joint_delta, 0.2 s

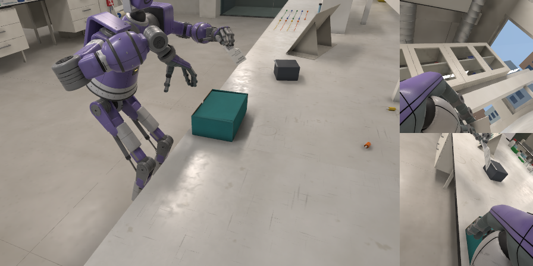R joints 93 81 -49 127 106 -73 -16, 387 -230 1039, -3 -6 -100, 47 88 -7, 96, tips 16 -12 123, 21 104 125, 4 106 126, -12 107 121. L joints 25 72 -3 130 -7 9 80, 470 155 1102, 59 -65 -47, -31 35 -88, 0, tips 15 -42 124, 22 -53 125, 4 -52 125, -12 -47 120. Torso joints 412. Base. Camera 834 -1136 1479, -31 77 -55, 93 36 -2

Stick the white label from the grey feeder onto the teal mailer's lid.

R499501500500501501498499t499500500i500501500m499500500r500500500 L501500498501500499500500t498488496i499508497m501505498r500500500 B502470500
